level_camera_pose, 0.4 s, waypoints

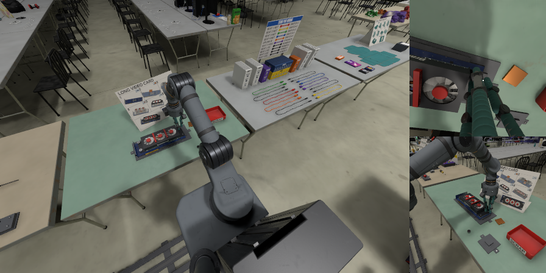R -187 753 647, 0 100 0, 4 0 100, 24. Base. Camera 799, 0 81 59, 100 0 0
R453688412500600500504500600024 B500500500

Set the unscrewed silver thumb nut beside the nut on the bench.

R453688412500600500504500600012
